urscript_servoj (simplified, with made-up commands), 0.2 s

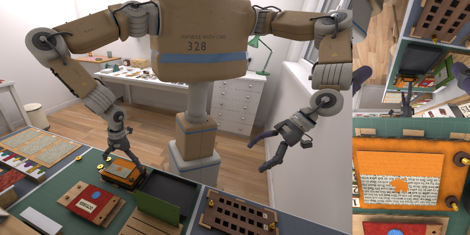R joints 53 69 -107 113 -44 -31 73, 194 -398 64, 1 0 -100, 64 77 0, 126, tips 0 -90 136, 0 89 136. L joints 88 9 -127 67 -27 37 -38, 413 35 196, -21 -53 -82, 93 -38 0, 95, tips 0 56 146, 0 -55 147. Torso joints 670. Base. Camera 735 -343 560, -84 26 -48, 29 96 1
right: servoj([0.9268, 1.2026, -1.8651, 1.9785, -0.7630, -0.5355, 1.2705])
right: rq_move(0)
right: set_thumb([0.000, -0.090, 0.136])
right: set_index([0.000, 0.089, 0.136])
left: servoj([1.5402, 0.1572, -2.2150, 1.1630, -0.4659, 0.6410, -0.6641])
left: rq_move(64)
left: set_thumb([0.000, 0.056, 0.146])
left: set_index([0.000, -0.055, 0.147])
set_torso([0.670])
set_base([0.000, 0.000, 0.0000])

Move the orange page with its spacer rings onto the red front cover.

right: servoj([0.8731, 1.1571, -1.8737, 1.8950, -0.6863, -0.5239, 1.2206])
right: set_thumb([0.000, -0.090, 0.137])
right: set_index([0.000, 0.090, 0.136])
left: rq_move(63)
left: set_index([0.000, -0.056, 0.147])
set_base([0.000, 0.000, -0.0002])
